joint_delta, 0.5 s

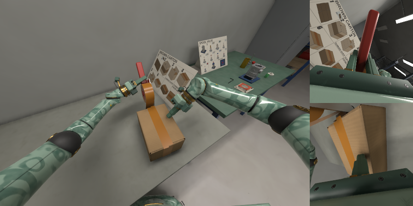R joints 74 39 -77 87 -94 82 -3, 487 -99 128, -19 62 -76, 23 -72 -65, 0. L joints 56 13 -42 52 -38 45 -74, 694 31 228, 53 -82 23, -63 -19 76, 22. Torso joints 313. Base. Head -3 46. Camera 156 -4 570, 70 -4 -72, -5 -100 0

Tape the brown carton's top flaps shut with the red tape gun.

R497496494497492495503500 L456525519626480469439478 B500500500
